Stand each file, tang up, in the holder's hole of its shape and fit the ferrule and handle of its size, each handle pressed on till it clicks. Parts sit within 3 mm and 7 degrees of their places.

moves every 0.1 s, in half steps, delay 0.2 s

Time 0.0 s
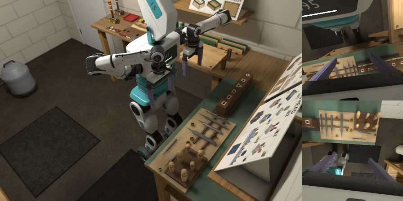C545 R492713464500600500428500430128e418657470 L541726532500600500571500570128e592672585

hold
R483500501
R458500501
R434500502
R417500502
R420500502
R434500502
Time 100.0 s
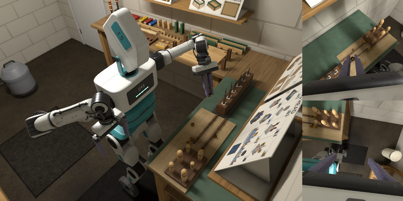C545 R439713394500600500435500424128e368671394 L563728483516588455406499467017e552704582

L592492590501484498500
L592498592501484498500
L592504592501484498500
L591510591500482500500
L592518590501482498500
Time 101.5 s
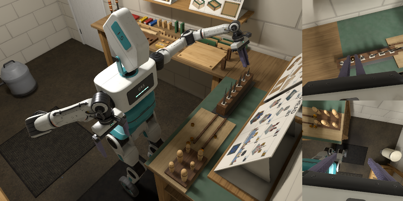C545 R439713394500600500435500424128e368671394 L635744558533588466429499429017e544708593

L532540528
L515522510501496498500
L504508501500498500500
L501500498
hold
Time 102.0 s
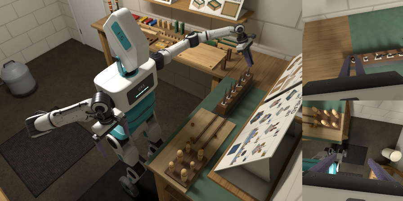C545 R439713394500600500435500424128e368671394 L645754568536588469435500424017e547708589

hold
L500502500
L499506502
L496510502
L497510501
L499508502
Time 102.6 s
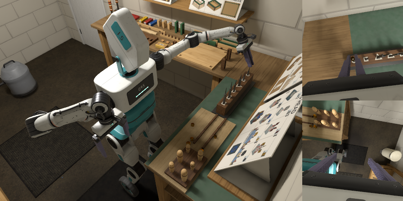C545 R439713394500600500435500424128e369671394 L645755568536588469435500424017e546708590

L500510500
L500508500
L500504500
hold
hold
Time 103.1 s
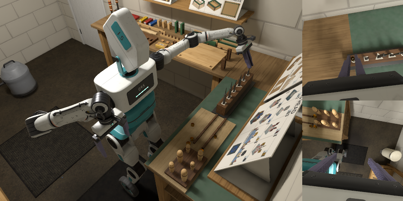C545 R439713394500600500435500424128e369671394 L645757568536588469435500424017e546708590

L500518500
L500536500
L500536500
L500524500500500500511
L500512500
hold
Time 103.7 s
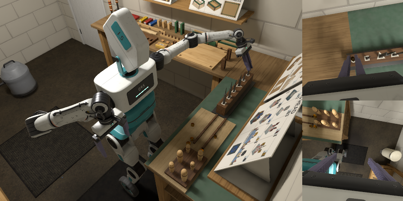C545 R439713394500600500435500424128e369671394 L645763568536588469435500424017e545709591

hold
hold
hold
L494472498500500500510
L482450495502502501500
L446464488505506503500
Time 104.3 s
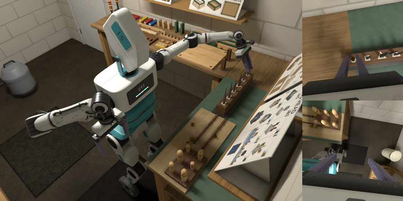C545 R439713394500600500435500424128e368671394 L645764568536588469435500424037e545709591

L409496478507510504500
L388514474508512506500
L380522471509512508500e432498556
L380524468509512508500
L381524462509512508500
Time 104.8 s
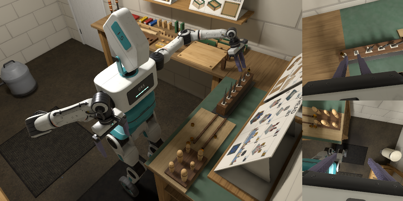C545 R439713394500600500435500424128e369671394 L624759563532591472429503429038e530707605

L383526456508514510500
L386526451508514510500
L391528444511512509500e475496512
L393528436511512509500e493500503
L399526431508514510500e507500497
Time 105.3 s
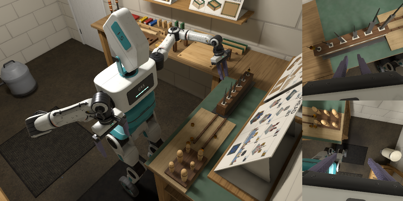C545 R439713394500600500435500424128e369671394 L590767549522595478421505439038e517705612

L403526426508514510500e525500488
L406528421509512508500e544504477
L411526417509512508500
L419526412509512508500
L424526409509512508500
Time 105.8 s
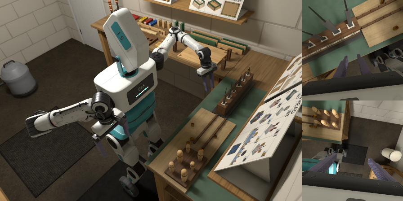C545 R439713394500600500435500424128e369671394 L566773531515598485415504448038e526706608

L430526403509512508500
L437524400509512508500
L444524396509514508500
L450524395509512508500e579528360
L455522398508512506500
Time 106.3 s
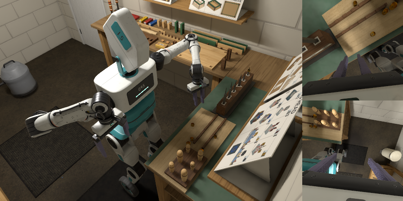C545 R439713394500600500435500424128e369671394 L547780504506600493409502458038e553714580

L462518405507510504500
L470516425505508503500
L479510448502506504500
L491504474
hold
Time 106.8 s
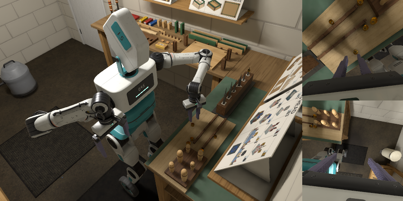C545 R439713394500600500435500424128e369671394 L537785480501600500406501467038e563719549

L500500500
hold
hold
L500518500
L497534501
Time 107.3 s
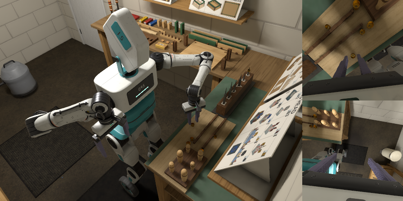C545 R439713394500600500435500424128e368671394 L536786478500600500405500467038e563720548

L496538502
L499532502
L500518500
hold
hold
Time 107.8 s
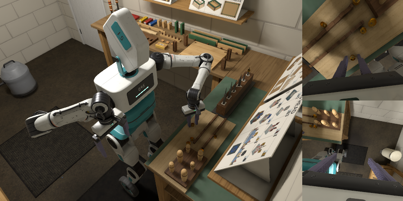C545 R439713394500600500435500424128e368671394 L536793478500600500405500467038e562723549

L500500500500500500462
hold
hold
hold
hold
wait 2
